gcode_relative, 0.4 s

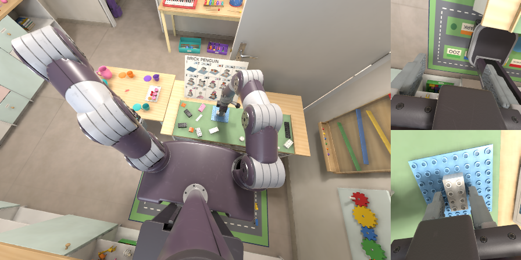R 494 -100 47, -1 0 -100, 100 -1 -1, 41. L 233 390 207, 0 0 -100, -1 -100 0, 94. Base. Camera -2 11 894, 36 6 -93, 16 -99 0

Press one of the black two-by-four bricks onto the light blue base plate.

T1 G91 G1 X-42.4 Y74.0 Z15.8 A-0.2 B-0.3 C-23.4 S81.5
T2 G91 G1 X-0.2 Y0.1 Z0.0
